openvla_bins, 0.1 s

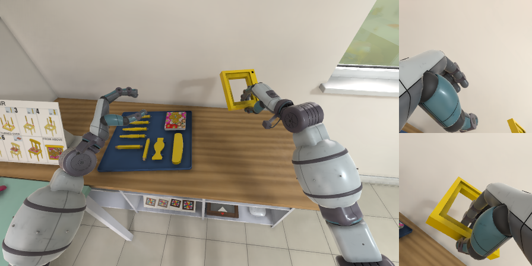R 201 -126 711, -28 13 95, -22 -97 7, 23, tips 22 35 153, 29 78 154, 6 78 154. L -221 -105 584, 83 -35 43, 45 88 -15, 60, tips 22 -18 153, 30 -98 155, 6 -98 155. Base. Head 6 46. Camera 685, 0 -69 -72

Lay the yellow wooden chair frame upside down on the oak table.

125 125 128 134 125 132 17 128 128 128 128 128 128 128 128 128 134 122 126 137 126 130 114 128 126 127 128 131 127 128 129 127 128 128 128 128 128
